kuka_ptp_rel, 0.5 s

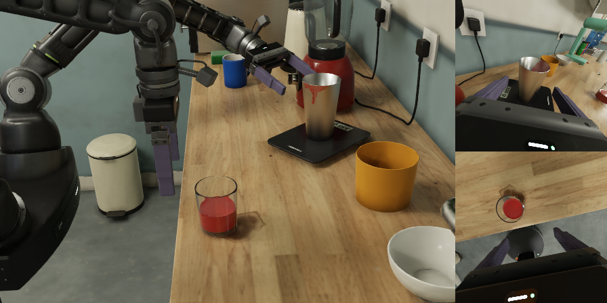R joints -84 13 -79 106 -8 73 7, 434 -198 158, 0 0 -100, 0 -100 0, 110. L joints 11 39 -17 74 72 64 66, 721 244 142, 59 -73 -34, -78 -63 0, 110. Torso joints 542. Camera 535 -975 590, 0 89 -46, 100 -3 -5

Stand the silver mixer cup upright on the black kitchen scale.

L: PTP_REL {A1 0.22, A2 -0.73, A3 -0.17, A4 0.26, A5 -0.35, A6 0.53, A7 0.27}
